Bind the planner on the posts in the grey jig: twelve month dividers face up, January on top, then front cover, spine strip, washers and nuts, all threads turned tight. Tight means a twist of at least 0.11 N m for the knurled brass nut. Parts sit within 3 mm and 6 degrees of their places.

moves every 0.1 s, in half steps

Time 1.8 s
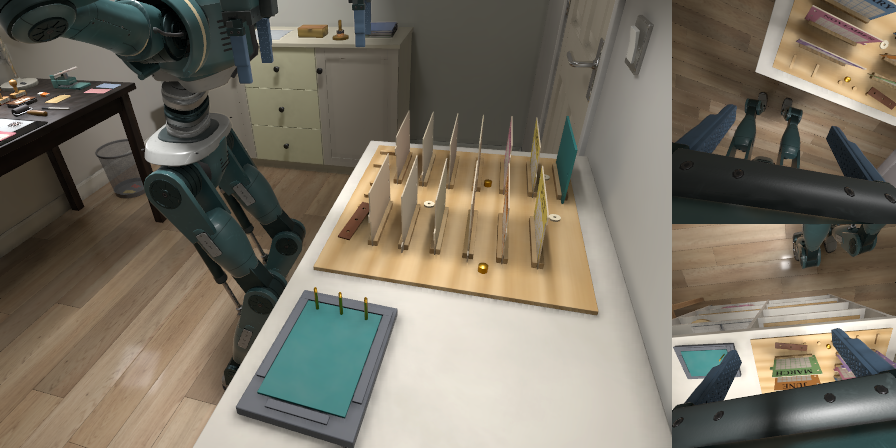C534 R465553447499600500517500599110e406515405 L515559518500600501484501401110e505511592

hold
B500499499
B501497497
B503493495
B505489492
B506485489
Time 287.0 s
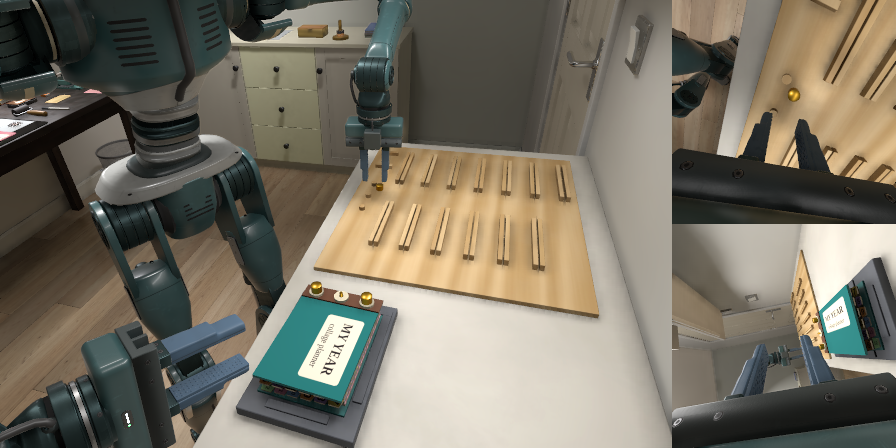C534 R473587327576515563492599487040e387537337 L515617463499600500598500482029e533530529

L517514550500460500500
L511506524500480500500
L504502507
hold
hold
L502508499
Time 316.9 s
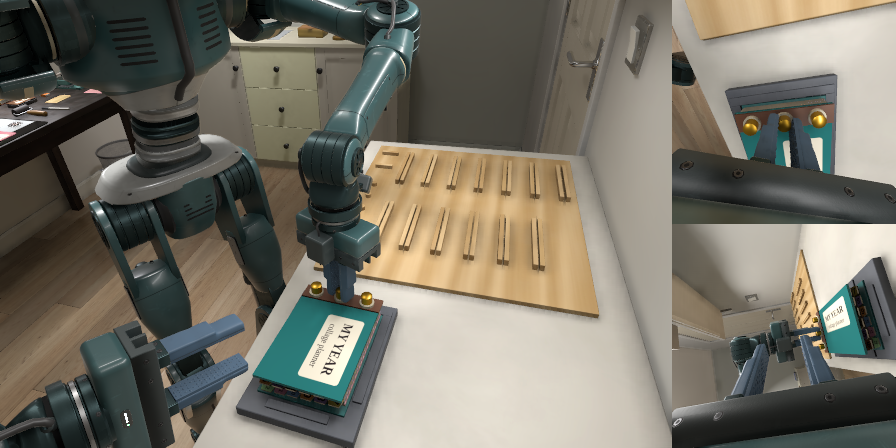C534 R473586327577515563492599487040e387537337 L497615373500600500568500427015e522539441

L502504499500622500500
L504504498498620501500
L504504498498622501500
L504502498499622498500
L504502498499622498500
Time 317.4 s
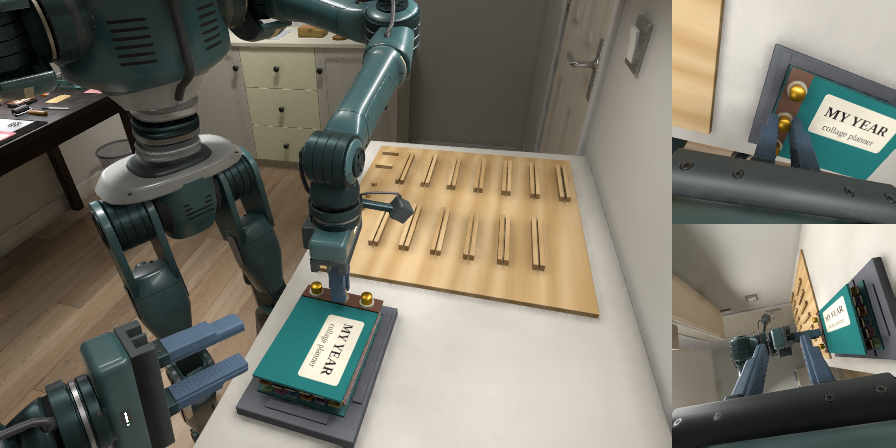C534 R473586327577515563492599487040e387537337 L497615374499600500476500403015e522538441

L504502498498616501500
L504502498498598501500
L503502496497576499500
L503504496499542498500
L503502496499518498500
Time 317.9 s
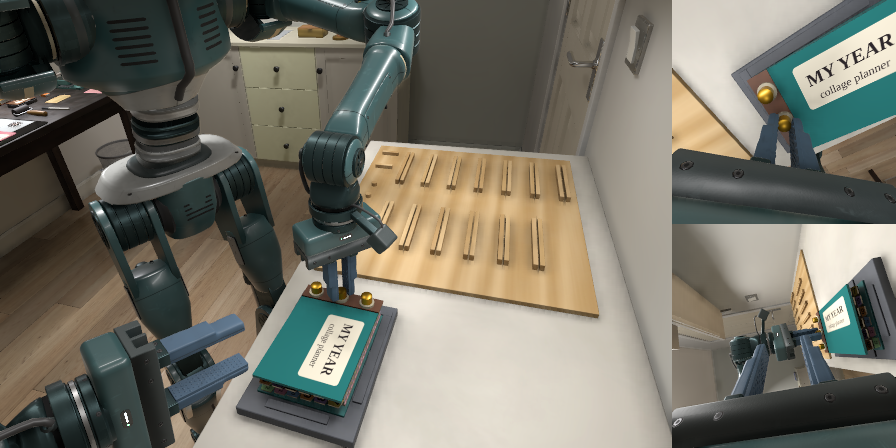C534 R473586327577515563492599487040e387537337 L497615374500600501410500456015e522537440

L503502496498504501500
hold
hold
L503502496497512499500
L503502496497530499500
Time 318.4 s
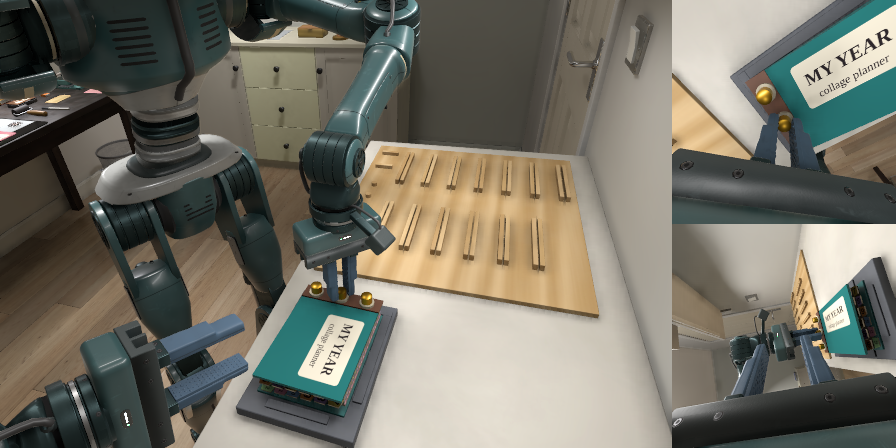C534 R473586327577515563492599487040e387537337 L497615374500600501408500460015e522537441

L503502496498554501500
L503502496500574500500
L501502497499572498500
L502502499499558498500
L501502502500536500500
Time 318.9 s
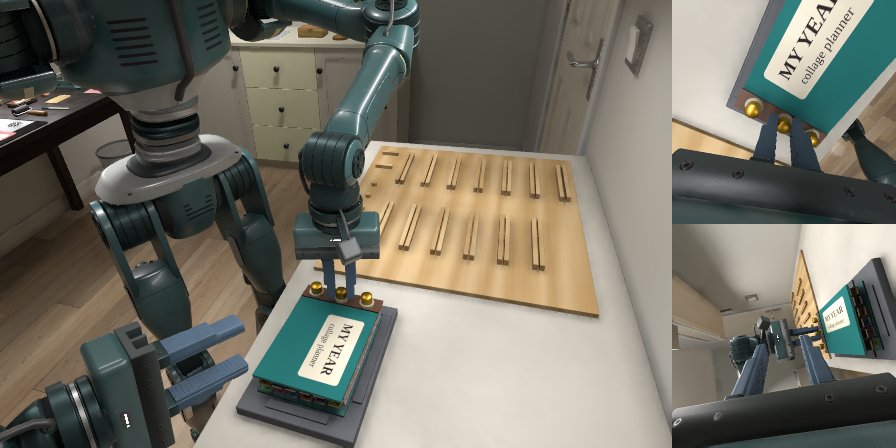C534 R473587327577515563492599487040e387537337 L497615373500600500400500510016e522537440

hold
L501502502500506500500
hold
L501502502500502500510
L501502502500502500509
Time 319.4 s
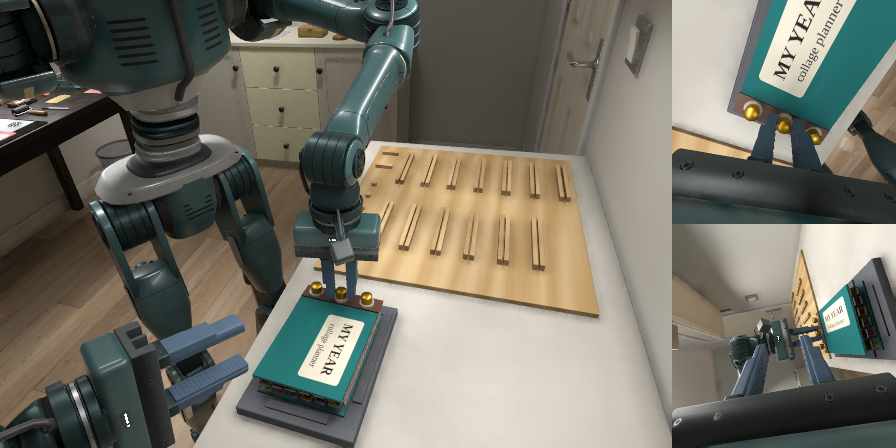C534 R473587327577515563492599487040e387537337 L497615373500600500401500516023e522537440

hold
L500500500
L500498500
L500492500
L500482500500496500500
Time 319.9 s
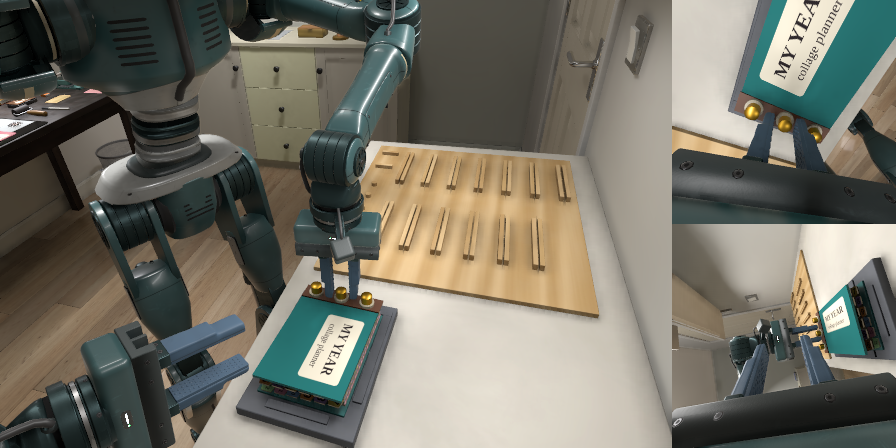C534 R473587327577515563492599487040e387537337 L498615373500600500401500517024e522537441

L502478499500476500500
L505480497500452500500
L509490495500426500500
L512496493500406500500e500496500
L513500495501396502500e500498500
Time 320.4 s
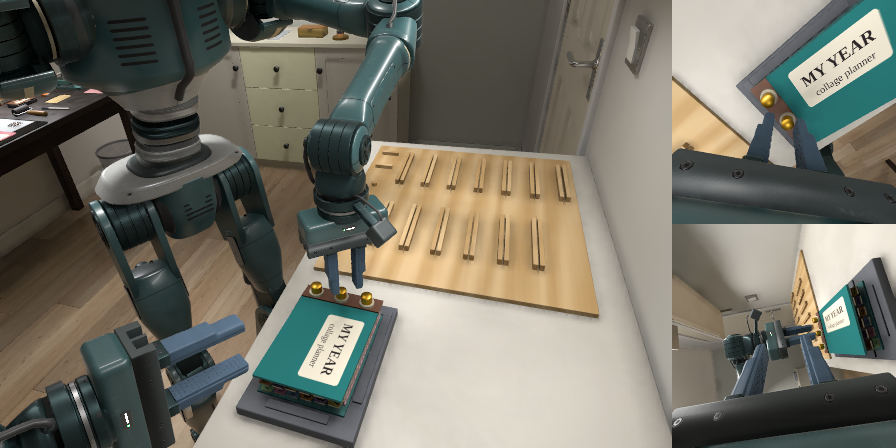C534 R473586327577515563492599487040e387537337 L500611372500600500409500458024e523535441

L513500495501392502500e501500502
L512502496500394500500
L512500496500396500500
L512500493500394500500
L513500495501394502500
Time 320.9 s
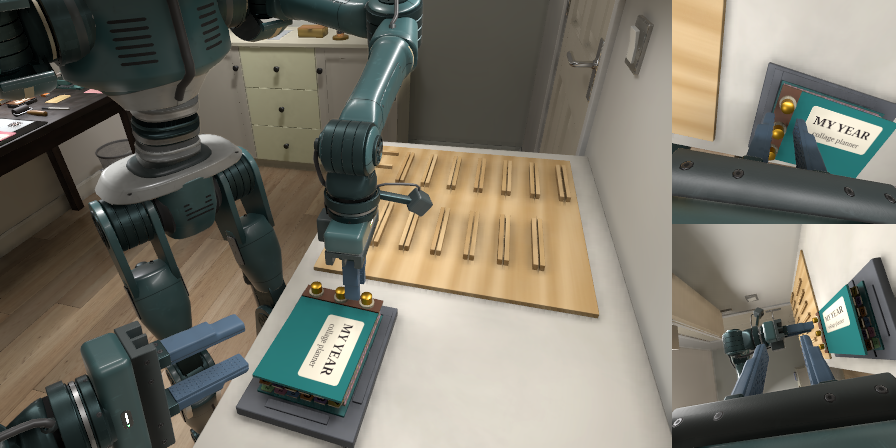C534 R473586327577515563492599487040e387537337 L503611371500600500482500402024e523535441

L513500495501396502500
L513500495500394500500
L511502494500396500500
L511502494500402500500
L509510495500424500500
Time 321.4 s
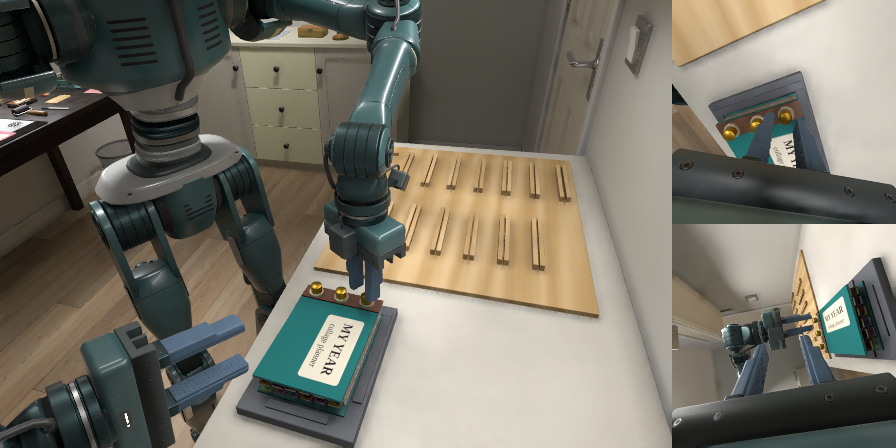C534 R473587327577515563492599487040e387537337 L506611370500600499567500425024e523536441

L505516497500452500500
L503518501500478500500
L500516500500494500476
L500510500
L500504500500500500500
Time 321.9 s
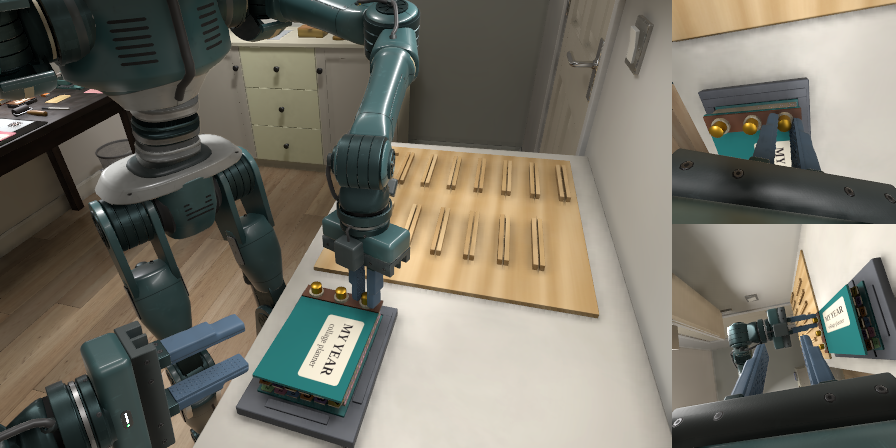C534 R473586327577515563492599487040e387537337 L506615370500600500577500436016e522539440

hold
hold
hold
L502500499500516500500
L502500499500536500500
L502502499499566498500
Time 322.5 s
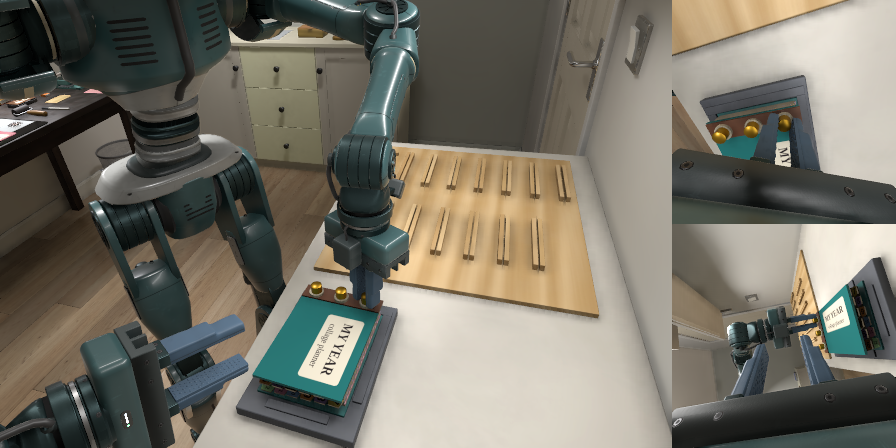C534 R473586327577515563492599487040e387537337 L506615370500600500565500424015e522539440

L502502499499592498500
L502502499499606498500
L502502499499608498500
L502502499499592498500
L504502498500572500500
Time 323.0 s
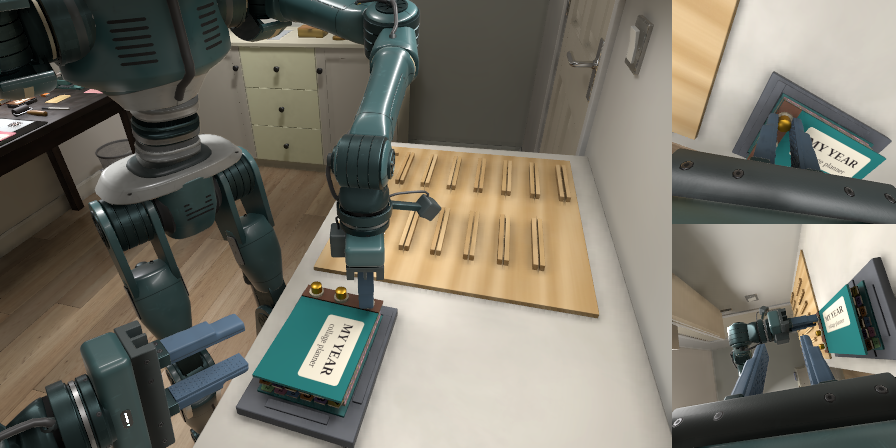C534 R473586327577515563492599487040e387537337 L506615370500600500488500401015e522538440

L501502497500544500500
L501502497
hold
hold
L499502498498506501510
L499502498498506501509
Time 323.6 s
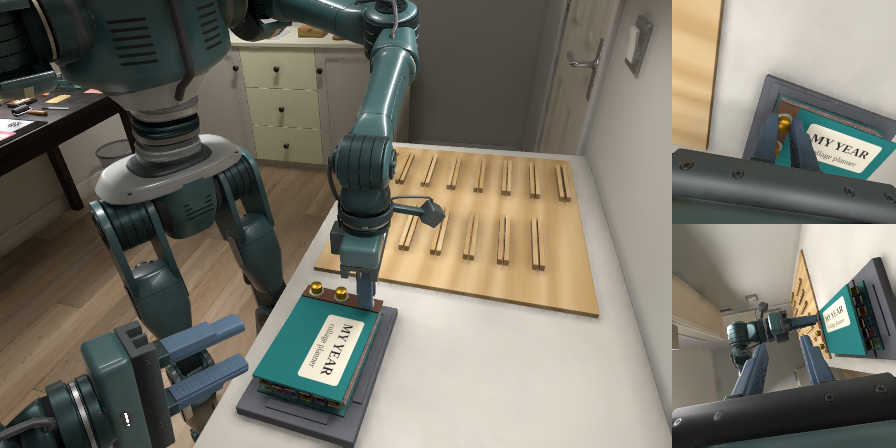C534 R473586327577515563492599487040e387537337 L506615370499600500477500403017e522538440

hold
hold
L500494500
L500486500e503484496
L492478502500482500500e504480500
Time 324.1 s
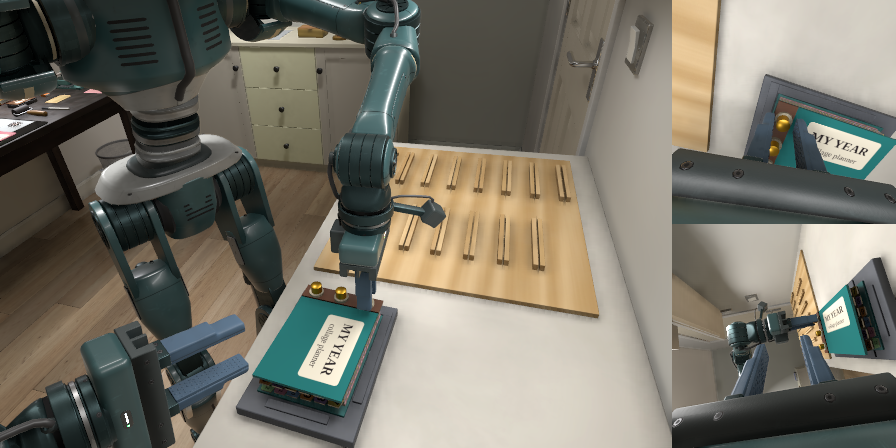C534 R473587327577515563492599487040e387537337 L506614370499600500475499403024e522537440

L476480511500452500500
L461486516500422500500
L452494521502402499500
L446498522503388501500
L446500522501384502500
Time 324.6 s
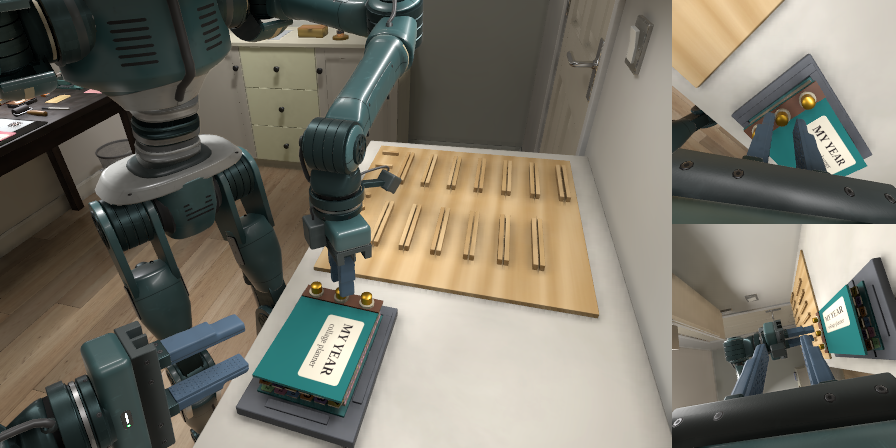C534 R473587327577515563492599487040e387537337 L497611374500600500543500410024e523535441

L451506519500396500500
L463512515500422500500
L478518510500454500500
L490520503500480500500
L498516501500494500476
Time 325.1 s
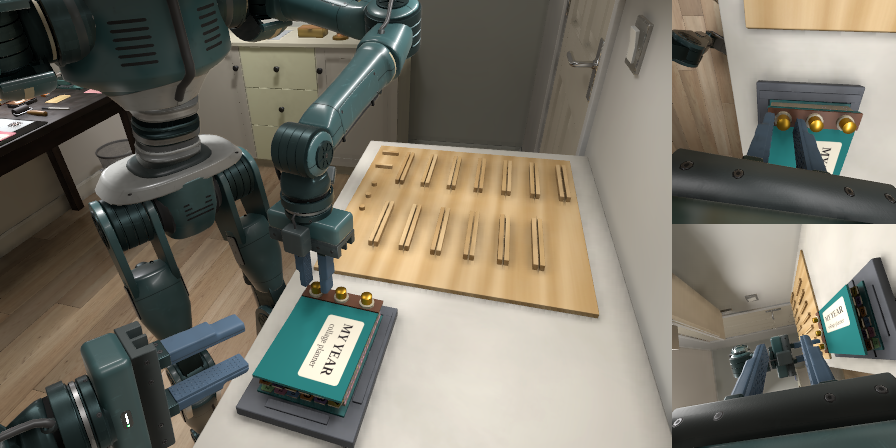C534 R473587327577515563492599487040e387537337 L488614377501600500587499450024e522537440

hold
hold
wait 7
L502500499
hold
hold
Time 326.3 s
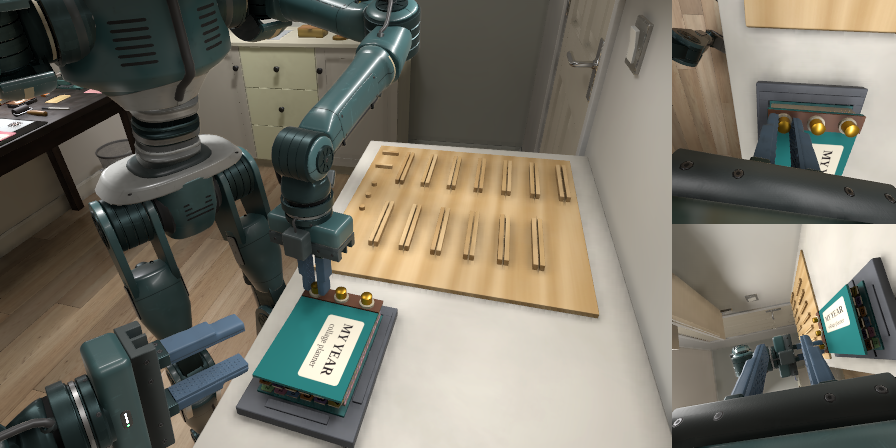C534 R473586327577515563492599487040e387537337 L488615377500600500587499451015e522538440

L502500499500516500500
L502500499500538500500
L502502499500572500500
L502502499500600500500
L502502499500612500500
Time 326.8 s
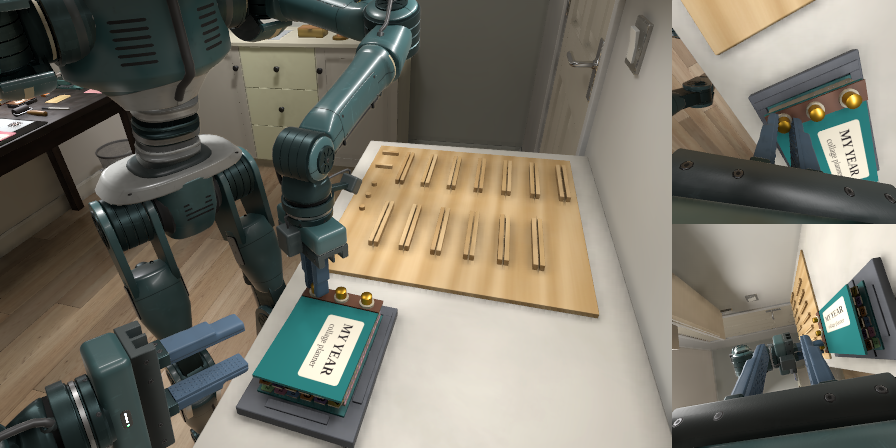C534 R473586327577515563492599487040e387537337 L488615377500600500546500411015e522537440

L502502499500612500500
L501502502500598500500
L501502502500574500500
L501502502500540500500
R500500500 L501502502500516500500
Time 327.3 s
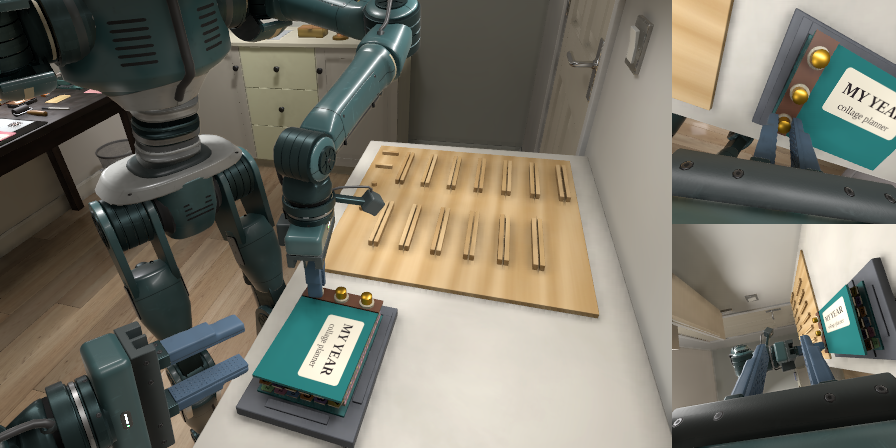C534 R473587327577515563492599487040e387537337 L488615377499600500484500401015e522537440

hold
hold
L501502502500514500500
L501502502500532500500
L501502502500562500500
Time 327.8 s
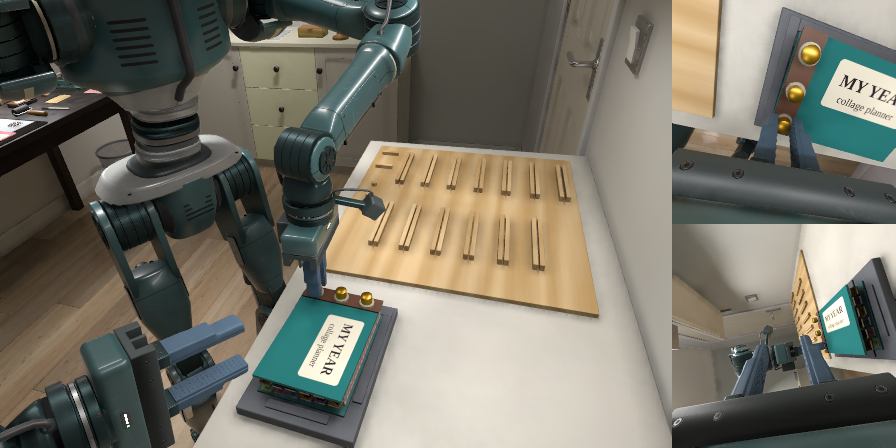C534 R473587327577515563492599487040e387537337 L488615377499600500473499404015e522536440

L501504502499584498500
L501504502499582498500
L501504502500566500500
L499502503502538499500
hold
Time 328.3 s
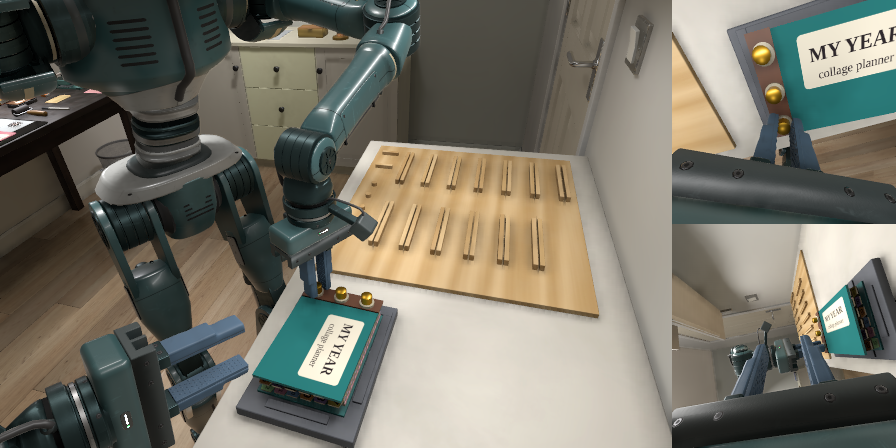C534 R473587326577515563492599487040e387537337 L489615376500600500425500434015e522536440

L498504505500506500500
hold
hold
L498502505503504501511
hold
